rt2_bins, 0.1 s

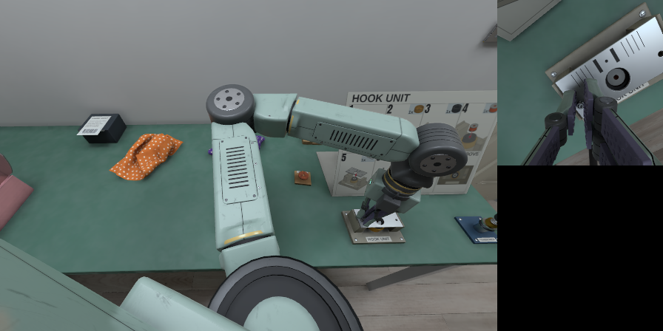R 556 -174 847, 0 0 -100, -19 -98 0, 7. Base. Head 22 50. Camera 227 29 1325, 60 24 -77, 37 -93 0

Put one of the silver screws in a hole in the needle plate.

0 127 127 128 129 129 83 243 128 128 128 128 128
